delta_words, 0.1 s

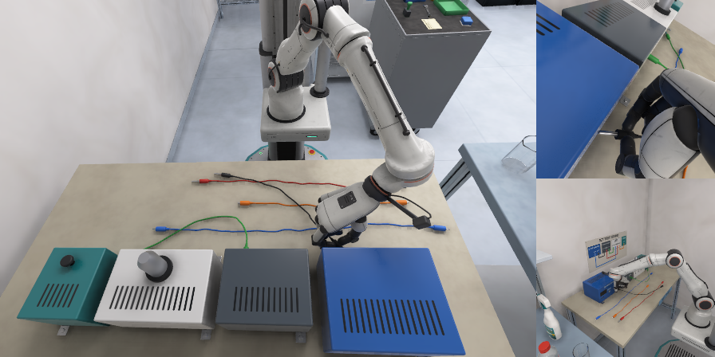R 140 670 250, 2 98 -19, -100 1 -10, 0, tips 19 52 154, 26 80 157, 9 64 89, -15 61 80, -31 59 72. Base. Camera 1564, -5 81 58, 100 6 0

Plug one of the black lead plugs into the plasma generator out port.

R up 1 near 5 tipnear 4 cw 3 open 1t512519491i503485491m500500499r500500500l501500500 B500500500
